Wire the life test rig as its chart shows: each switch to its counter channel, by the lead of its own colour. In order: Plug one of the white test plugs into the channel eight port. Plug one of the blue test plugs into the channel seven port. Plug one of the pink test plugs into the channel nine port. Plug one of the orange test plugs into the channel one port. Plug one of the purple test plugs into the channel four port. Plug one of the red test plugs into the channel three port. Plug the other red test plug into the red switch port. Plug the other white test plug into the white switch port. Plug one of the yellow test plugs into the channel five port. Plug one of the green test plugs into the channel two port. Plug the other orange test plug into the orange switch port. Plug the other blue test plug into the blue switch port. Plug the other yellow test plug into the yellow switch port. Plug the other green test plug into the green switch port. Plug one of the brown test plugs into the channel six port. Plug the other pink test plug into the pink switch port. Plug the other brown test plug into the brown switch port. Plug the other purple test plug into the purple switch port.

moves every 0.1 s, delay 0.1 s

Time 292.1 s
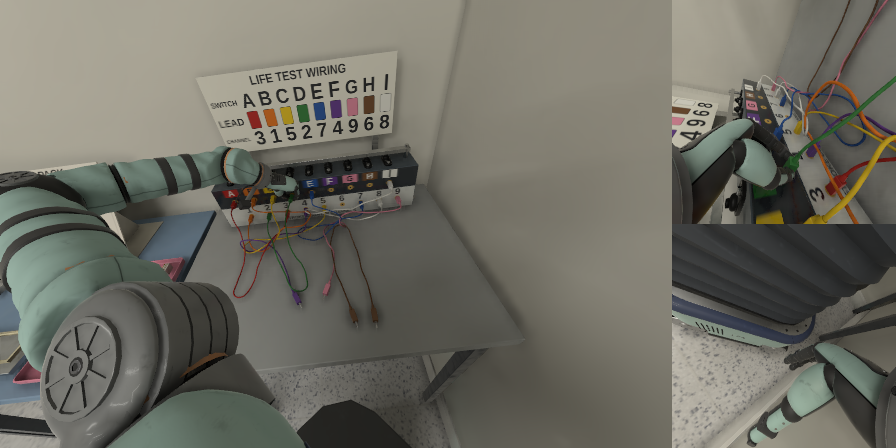C543 R554741178519588456478547585080t513490603i518589604m503590605e537624158 L457598386492590543402500481000t505469603i515453605m506462553e395537310 E541537

L498501514t511472487
L498501513
hold
L500501506
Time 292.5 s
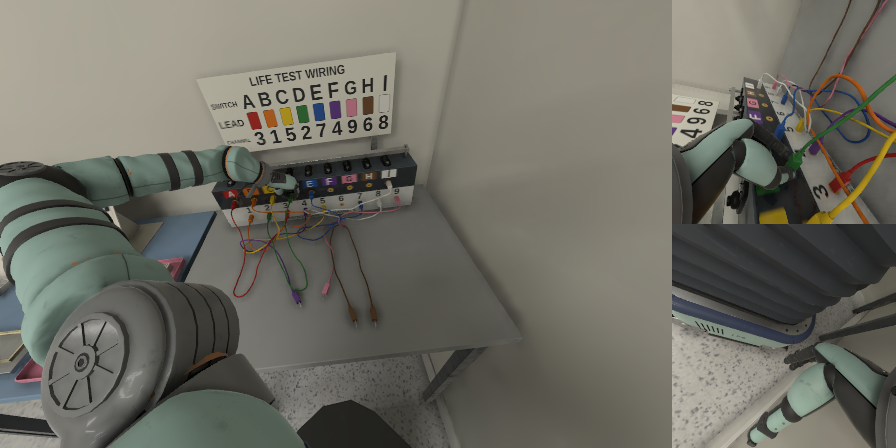C543 R554742178518588457478547586080t513490603i518589604m503590605e537624159 L456598389492590543402500481000t508469604i515453605m506462553e396535313 E541537

L502500503
hold
hold
L501500503
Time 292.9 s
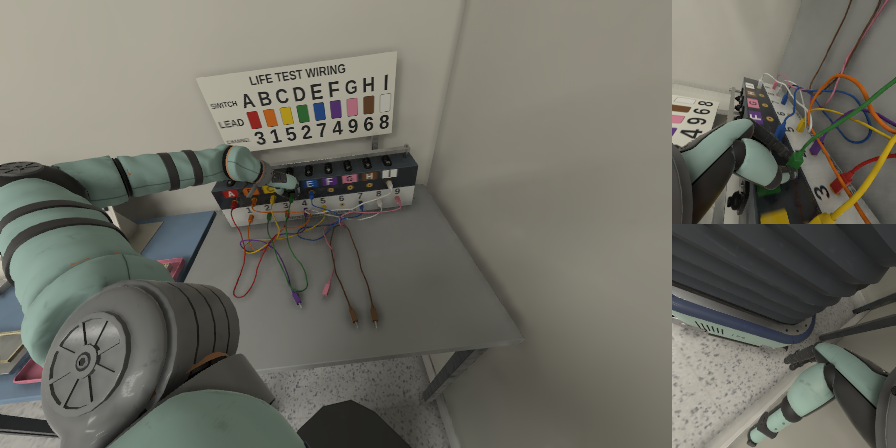C543 R554742178519588456478547585080t513490603i518589604m503590605e538624158 L457597388492590543402500481000t509470604i515453605m506462553e396535311 E541537

hold
Lt505477490i502520490
L501500501t502492498i501507498
L501500498500501500500t500501500i500499500e501496500
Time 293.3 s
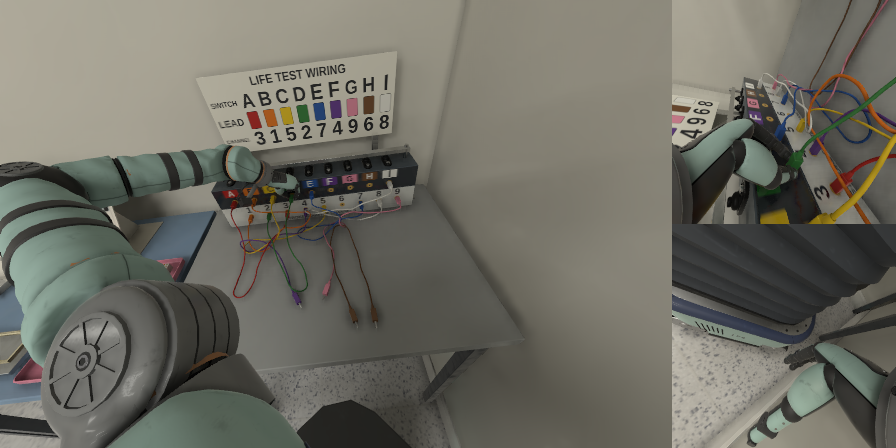C543 R554742178519588456478547585080t513490603i518589604m503590605e537624158 L457597388492590543402500481000t509470604i515453605m506462553e396535311 E541537

L500501495499507500500t500501500i500499500e500496499
L500501491498512501500t500501500i499499500e500497499
L500499492499509500500t501502500i500498500
Lt502506500i500495500m500500501
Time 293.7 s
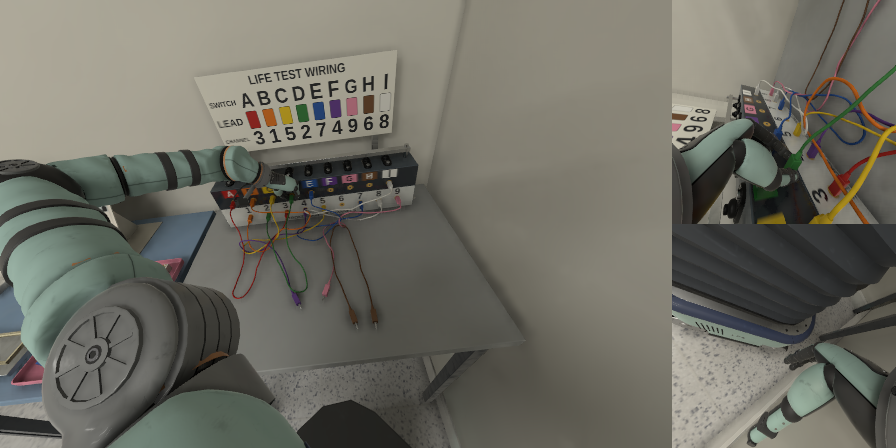C543 R554741177519588456478547585080t513490603i518589604m503590605e537624157 L457598385495590542400500490004t508473604i515451605m506462553e396534310 E541537

Lt504506500i499493500m500501505
Lt503504500i498495500m500501506
Lt502501500m500501506
Lt501493500i499505500m499500505
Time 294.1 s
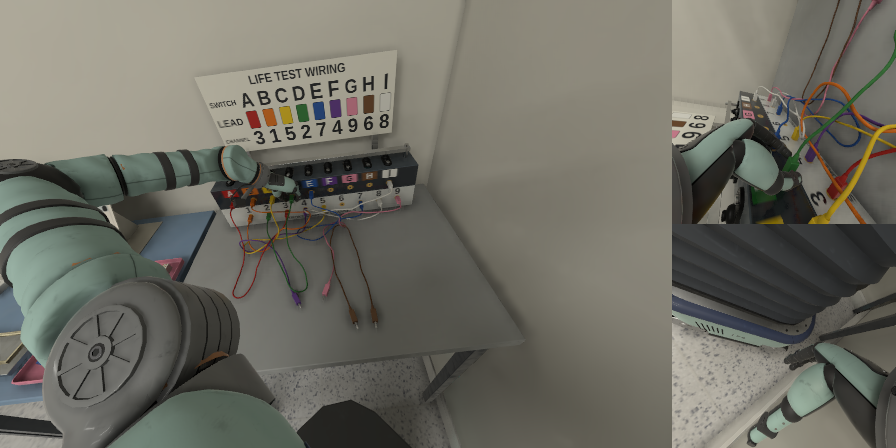C543 R554741177519588456478547585080t513490603i518589604m503590605e537624157 L457598384497591542400500493012t511478604i514444606m506463557e396534310 E541537

Lt501494500
Lt501494500i500506500
Lt500495500i500506500m500500501
Lt500495500i500506500
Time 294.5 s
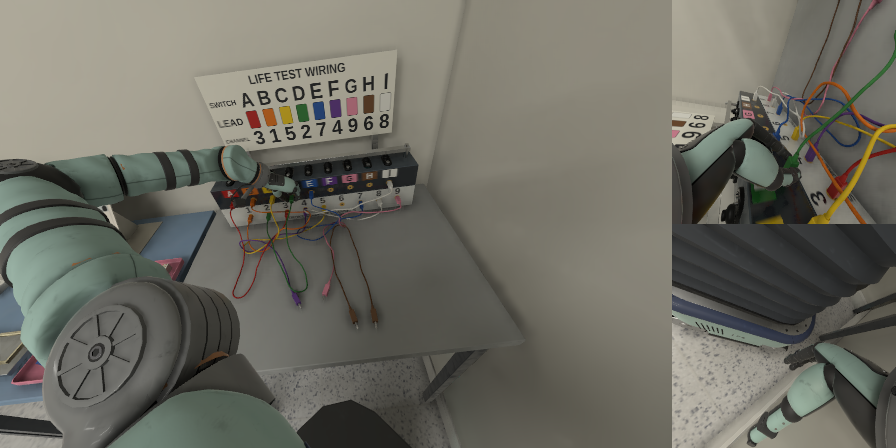C543 R554741177519588456478547585080t513490603i518589604m503590605e537624157 L457598384497591542400500493004t513473605i513449606m505464562e396534310 E541537

Lt500498499i500503499
Lt501494498i501507497m500500499
Lt501490496i502510495m500500497
Lt501488496i502511496
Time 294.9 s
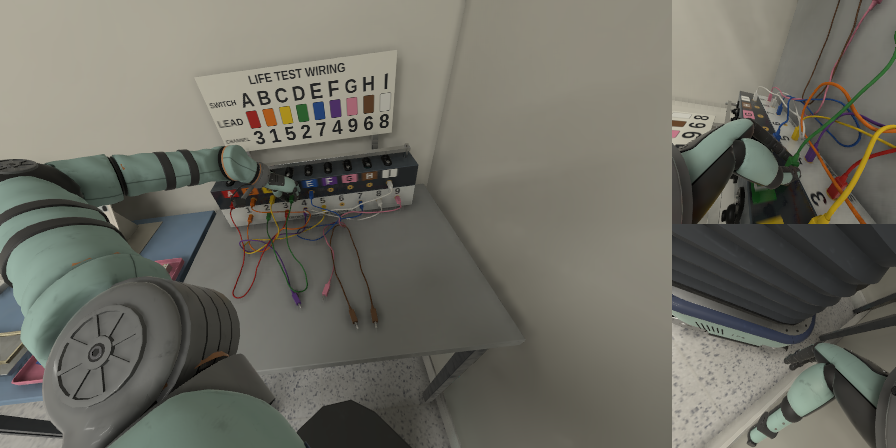C543 R554741177519588456478547585080t513490603i518589604m503590605e537624157 L457598384497591542400500493002t512472605i513451606m505464562e396534310 E541537

Lm500500497
L501498498m500500497
hold
Lm500500497
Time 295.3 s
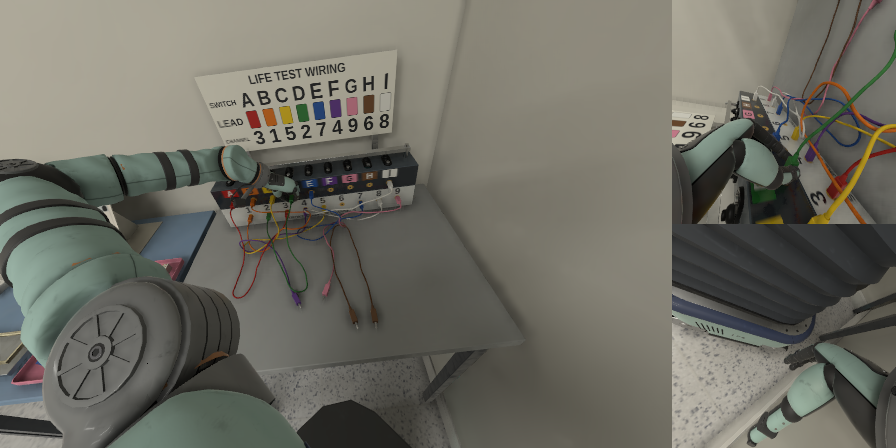C543 R554741177519588456478547585080t513490603i518589604m503590605e537624157 L457598384497591542400500493001t512471604i513452605m505463559e396534310 E541537

Lt502486495i502513495
L499497498498500500500t504474489i505524488m500500497
L499497499497499500500t506463479i508534477
L499498501t506463478i508535476
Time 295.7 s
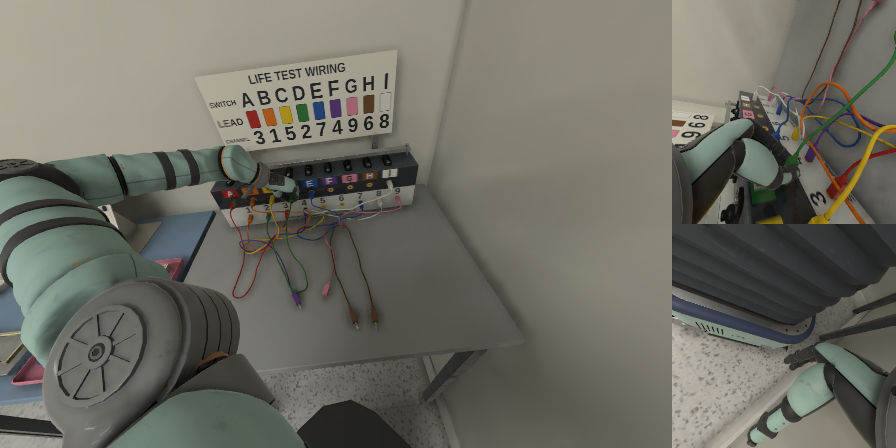C543 R554741177519588456478547585080t513490603i518589604m503590605e537624157 L457598384497591541400500493001t512471604i513452605m505463556e396534310 E541537

L498498504t506463477i508536475m500499498e504495504
L498499507500500500500
L498499509t506464478i508536475
L498499510
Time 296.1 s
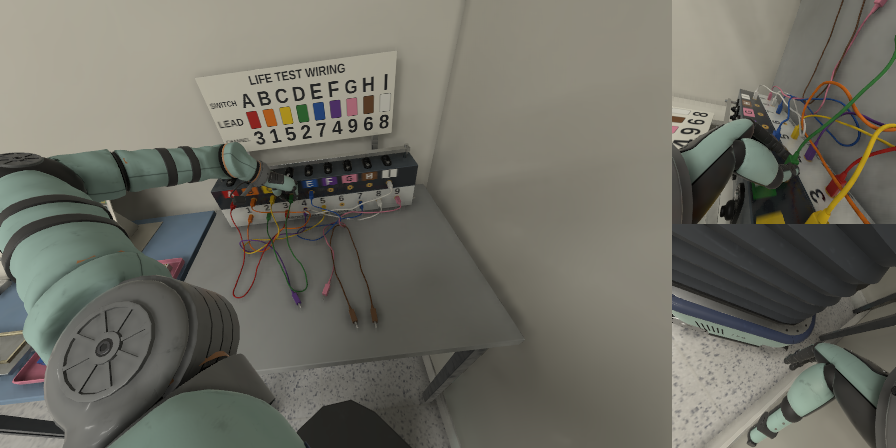C543 R554742177519588456478547585080t513490603i518589604m503590605e537624158 L456598386497592539400500493000t513469604i514452605m505462553e397533312 E541537

L497500511
L497501510
hold
L499500504
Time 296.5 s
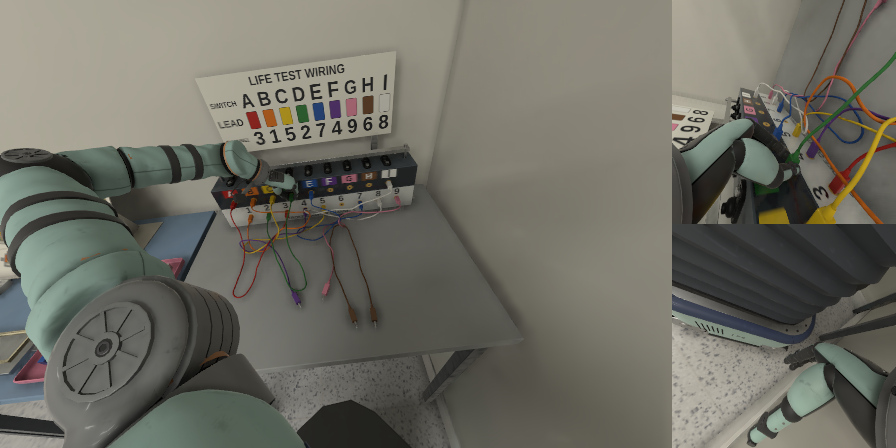C543 R554742178518588456478547585080t513490603i518589604m503590605e537624158 L456598388497592539400500493000t515469604i514452605m505462553e398532314 E541537

L500499502
L500499502
hold
L500498502
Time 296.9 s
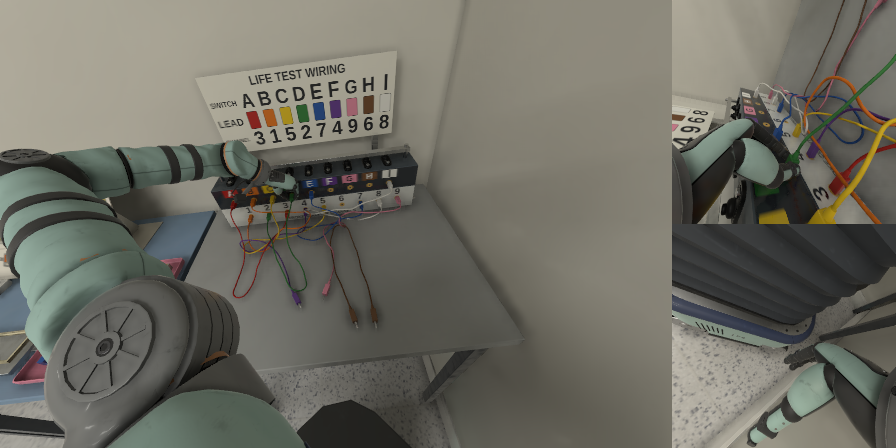C543 R554741177519588456478547585080t513490603i518589604m503590605e537624157 L457598387497592539400500493000t515469604i514452605m505462553e398532313 E541537

hold
hold
L500498499
L500498496500500500500
hold
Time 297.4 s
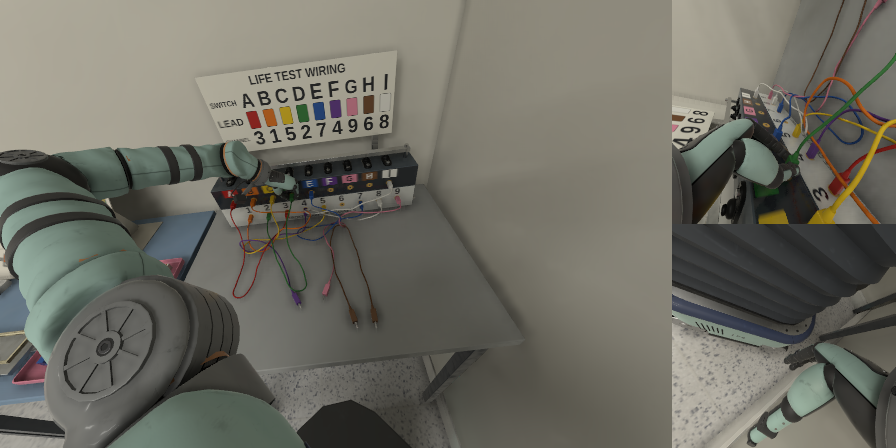C543 R554741177519588456478547585080t513490603i518589604m503590605e537624157 L457598386497592539400500493000t513469604i514452605m505462553e398532312 E541537

Lt504470484i506531482
Lt502487495i502513495
Lt500501500i500499500
hold
Lt500501500i500499500
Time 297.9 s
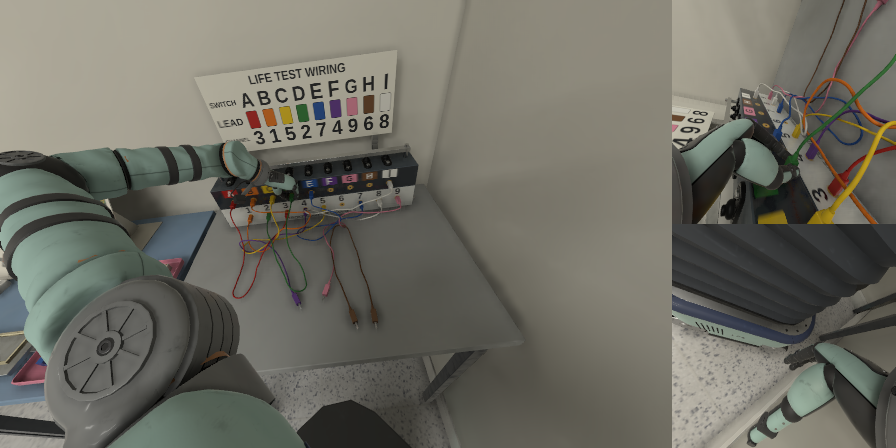C543 R554741177519588456478547585080t513490603i518589604m503590605e537624157 L457598386497592539400500492002t513471604i513450606m505462553e398532312 E541537

Lt501501500i500499500
Lt501505500i500496500m500500501
Lt501508500i500493499m500502503
Lt500506500i500495499m500502504
Lt499503500m500500504
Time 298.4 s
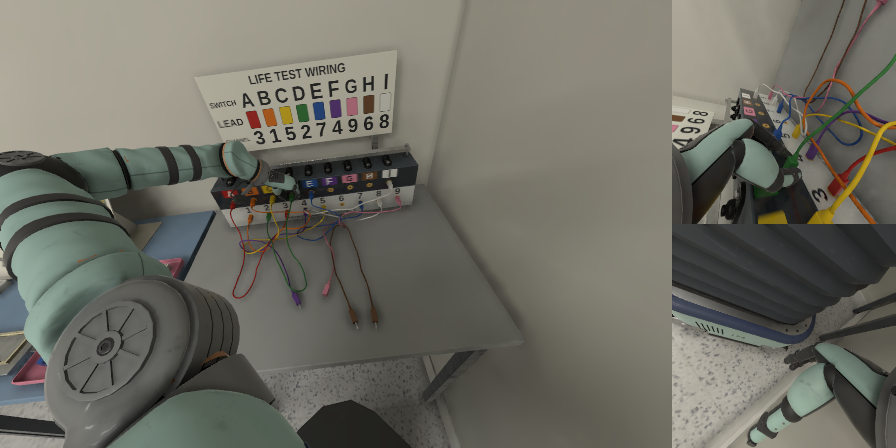C543 R554741177519588456478547585080t513490603i518589604m503590605e537624157 L457598386497592539400500492009t513476604i513446606m505463554e398532312 E541537

L501497498t499500500i499500500m500500505
L501490493500501500500m500500505
L502482488500503500500m500500504
L504484483500508500500
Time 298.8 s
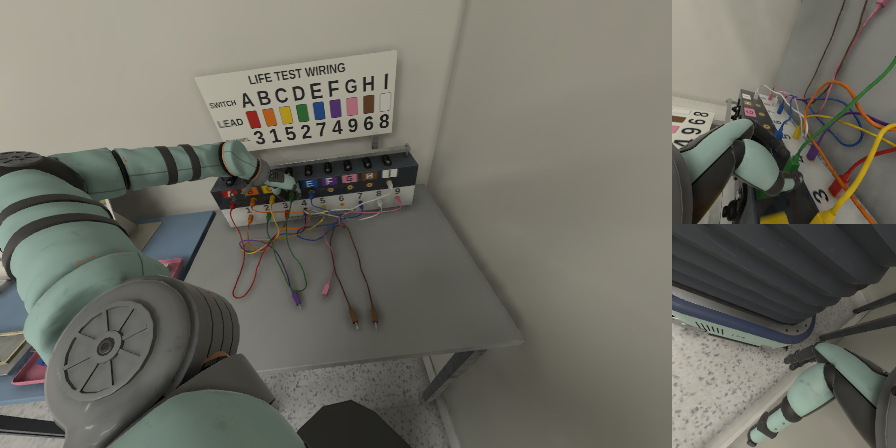C543 R554741177519588456478547585080t513490603i518589604m503590605e537624157 L457596385497592539400500493012t513478604i513443605m505464560e397532311 E541537

L507492480500514500500
L508498481500517500500
L508501483500518500500
L508502483500518500500
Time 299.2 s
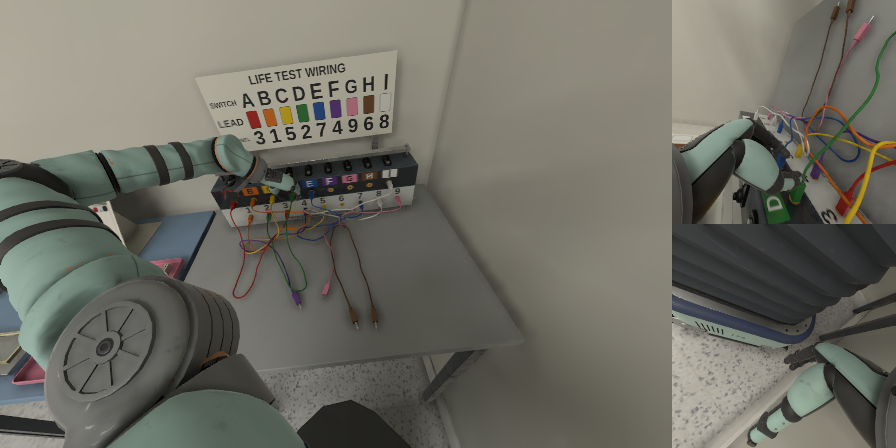C543 R554741177519588456478547585080t513490603i518589604m503590605e537624157 L459593378504592539401500511012t512478604i512443605m505464562e395533308 E541537

L508502483500518500500
L508502483499518500500
L508502484499518500500
L508502484500518500500
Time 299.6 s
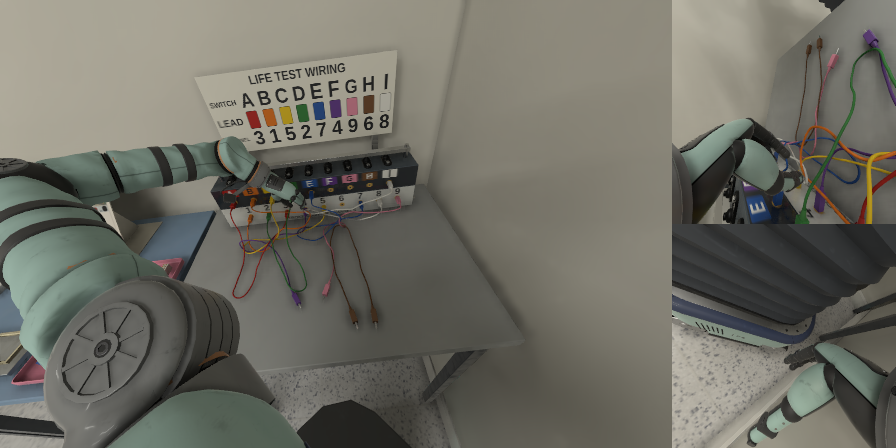C543 R554741177519588456478547585080t513490603i518589604m503590605e537624157 L463595370515592536407500538012t512478604i512443605m505464562e396533309 E541537

L508502483500518500500
L508502483500518500500
L508502484500517500500
L508502484499517500500
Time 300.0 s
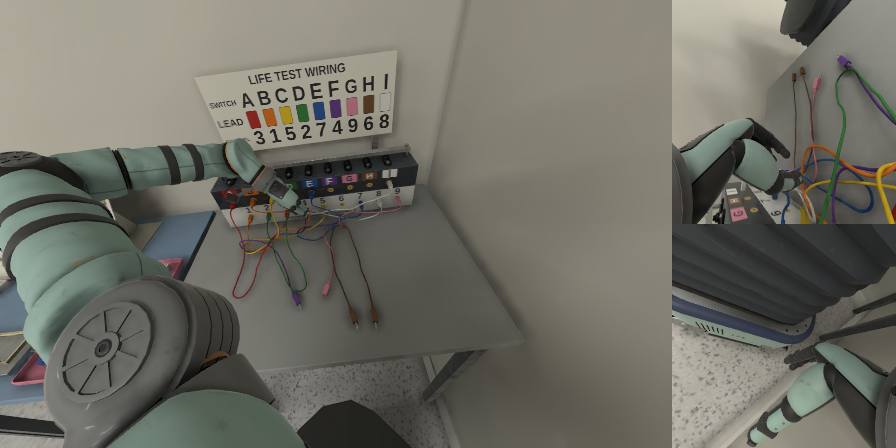C543 R554741177519588456478547585080t513490603i518589604m503590605e537624157 L467596363524592531421500562012t512478604i512443605m505464562e398532312 E541537

L508502484499518500500
L508502484500518500500
L508502484500518500500
L508501484500518501500
